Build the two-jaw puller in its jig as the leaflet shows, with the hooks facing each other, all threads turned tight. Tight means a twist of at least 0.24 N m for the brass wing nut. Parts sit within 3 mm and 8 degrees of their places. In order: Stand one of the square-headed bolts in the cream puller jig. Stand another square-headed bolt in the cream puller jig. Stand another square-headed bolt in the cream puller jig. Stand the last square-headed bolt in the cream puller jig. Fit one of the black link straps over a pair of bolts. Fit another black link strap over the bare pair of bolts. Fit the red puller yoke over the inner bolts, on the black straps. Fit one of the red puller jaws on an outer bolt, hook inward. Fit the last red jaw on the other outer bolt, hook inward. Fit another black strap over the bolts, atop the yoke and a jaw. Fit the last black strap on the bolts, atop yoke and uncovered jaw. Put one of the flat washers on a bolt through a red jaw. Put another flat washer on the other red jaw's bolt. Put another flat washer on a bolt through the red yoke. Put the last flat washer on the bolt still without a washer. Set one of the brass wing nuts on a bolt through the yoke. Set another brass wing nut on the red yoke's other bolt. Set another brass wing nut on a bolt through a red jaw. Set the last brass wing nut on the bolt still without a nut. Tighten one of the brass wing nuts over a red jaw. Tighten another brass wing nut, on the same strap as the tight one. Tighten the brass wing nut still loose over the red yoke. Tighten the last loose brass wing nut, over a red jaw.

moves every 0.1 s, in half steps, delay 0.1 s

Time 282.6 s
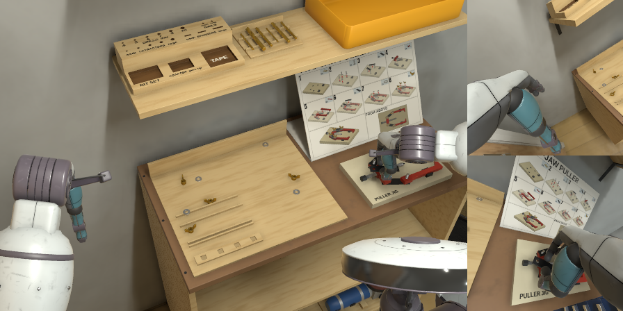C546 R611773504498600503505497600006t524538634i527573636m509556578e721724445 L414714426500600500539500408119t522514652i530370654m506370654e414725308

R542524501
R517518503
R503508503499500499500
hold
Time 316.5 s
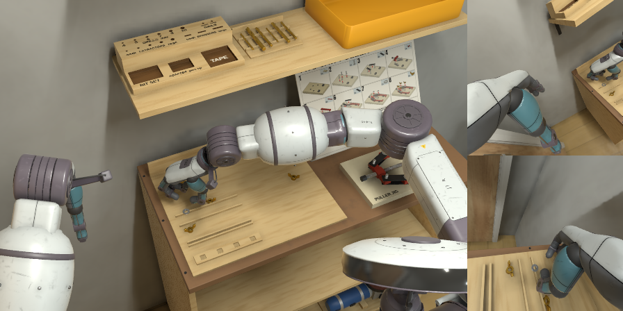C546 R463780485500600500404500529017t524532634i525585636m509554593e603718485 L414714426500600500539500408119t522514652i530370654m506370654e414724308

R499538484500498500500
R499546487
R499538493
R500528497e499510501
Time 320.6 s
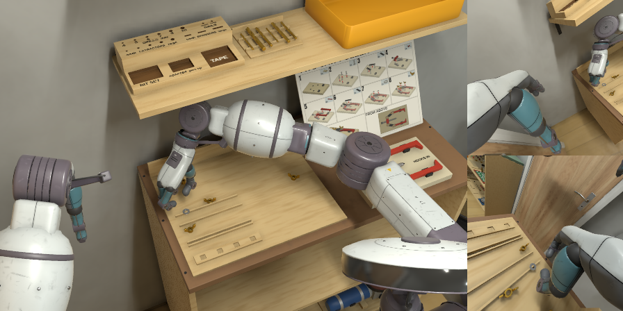C546 R459780484500600500439500421017t524532633i525585636m509554593e577739478 L414714426500600500539500408119t522514652i530370654m506370654e414724308

hold
hold
hold
R506518489
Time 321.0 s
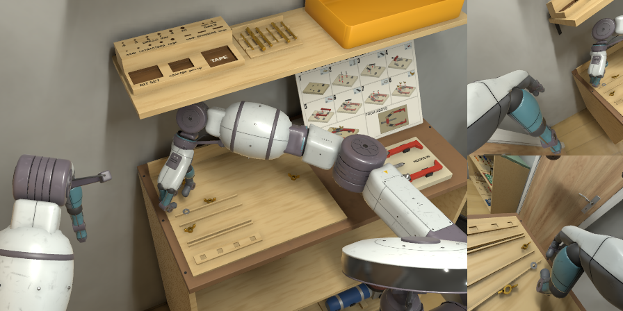C546 R459780484499600500440499420017t524532633i525585636m509554593e577739478 L414714426500600500539500408119t522514652i530370654m506370654e414724308

R513538482500500497500e520516509
R513546485e521520507
R509538492500502500500e513516507
R504530496
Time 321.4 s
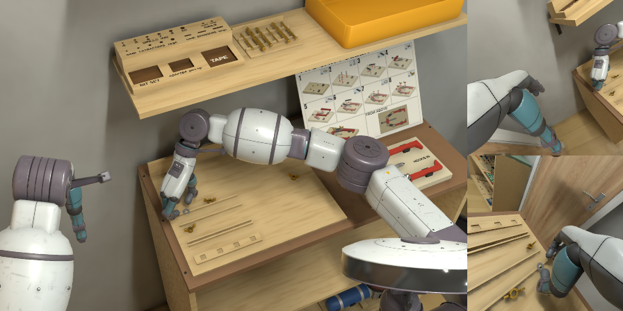C546 R461787481500600500440500420017t524532633i525585636m509554593e581743479 L414714426500600500539500408119t522514652i530370654m506370654e414724308

R501522499
R500512500
hold
hold
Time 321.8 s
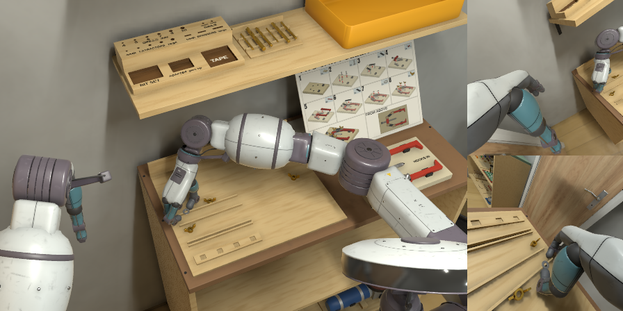C546 R462790481500600500440500420017t524532633i526584634m509554593e582744479 L414714426500600500539500408119t522514652i530370654m506370654e414724308

Rt500501500i500499501
Rt500505500i500496501
hold
Ri500496501
Rt500502500i500496501
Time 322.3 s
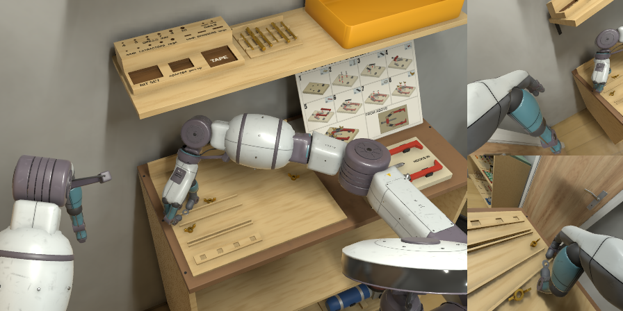C546 R462790481500600500440500420011t524536633i526580634m509554593e582744479 L414714426500600500539500408119t522514652i530370654m506370654e414724308

Ri500496501
Rt500502500i500496501
Rt500503500i500496501
Ri501496501
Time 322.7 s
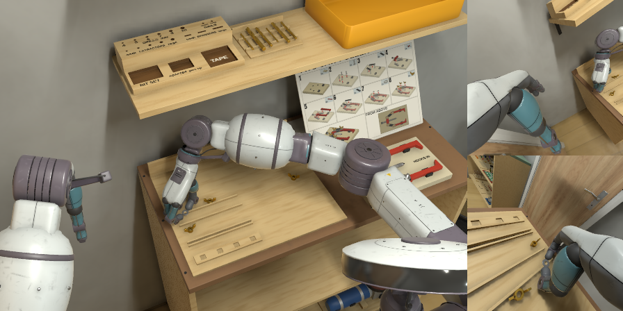C546 R462790481500600500440500420008t523537634i526577635m509554593e581744479 L414714426500600500539500408119t522514652i530370654m506370654e414724308

Rt501500499i500499500m500500499
Rt501501499m500500497
R500502503t502503499i500498500m500499496
R500494503i500498500m500500496
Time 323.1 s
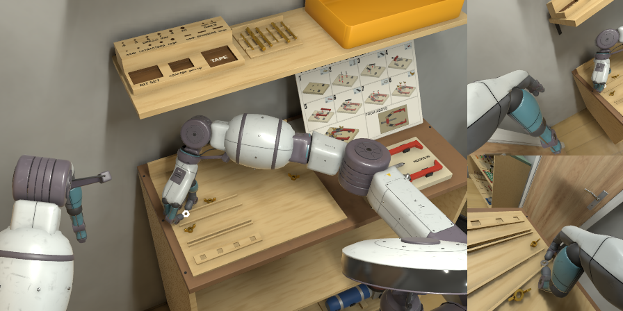C546 R462790481500600500440500420007t523538633i527576635m509554590e581744479 L414714426500600500539500408119t522514652i530370654m506370654e414724308

R500486503m500500496
R500478503
R500470503
R500468500
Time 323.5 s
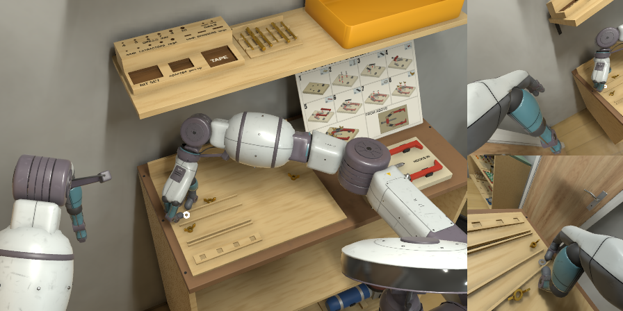C546 R462787481500600500440500420005t524539633i527575635m509554586e581742479 L414714426500600500539500408119t522514652i530370654m506370654e414724308

R499480499t500501500i500498500m500500499
Ri500500501m500500507
Rt499504501i500497501
Ri500496500
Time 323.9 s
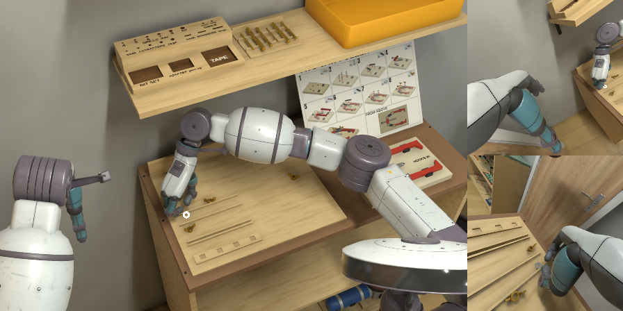C546 R461784481500600500440500420002t524541633i527573635m509554591e581741479 L414714426500600500539500408119t522514652i530370654m506370654e414724308

Rt500505500i501495500
Rt500504500i500495500
R500508500t500504499i500495500
R501514501t500504500
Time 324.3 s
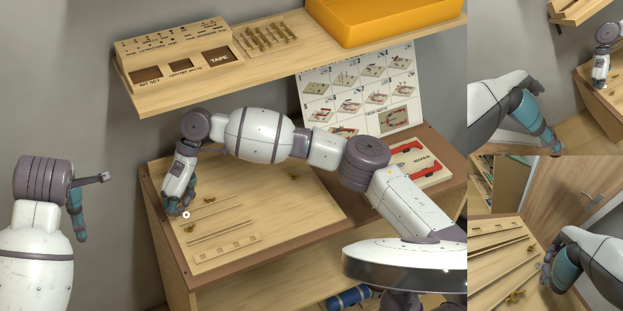C546 R462784481500600500440500420000t524546633i527568636m509554593e581741479 L414714426500600500539500408119t522514652i530370654m506370654e414724308

Rt500504500i500498500
Rt500504500
Rt500501499i500497499m500500499
Ri500498499
